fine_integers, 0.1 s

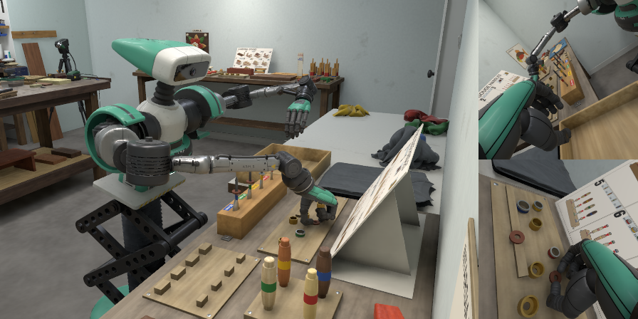R 636 -59 6, 2 2 -100, 65 76 2, 8, tips 18 28 107, 18 60 108, 6 43 72, -10 41 64, -22 39 58. L 427 291 150, 3 -34 -94, -8 94 -34, 34, tips 15 -22 125, 21 -71 125, 4 -71 126, -12 -72 122, -27 -74 109. Base. Camera 901 -1038 524, -43 84 -32, 89 45 0
63614,-5922,619,10802,29408,343,823,1766,2835,10679,1806,6004,10847,639,4311,7202,-953,4074,6401,-2161,3929,5790,42737,29083,14950,-1337,30790,-5443,3430,1520,-2195,12457,2100,-7133,12530,402,-7118,12555,-1245,-7221,12164,-2743,-7432,10920,0,0,0

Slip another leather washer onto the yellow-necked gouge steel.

63642,-5914,1174,10817,29397,328,389,1754,3110,10583,1898,5683,10758,634,4303,7081,-953,4023,6270,-2058,3928,5658,42743,29091,14976,-1337,30788,-5441,3422,1480,-2239,12496,2097,-7173,12542,405,-7137,12561,-1247,-7226,12167,-2738,-7453,10930,1,-2,0
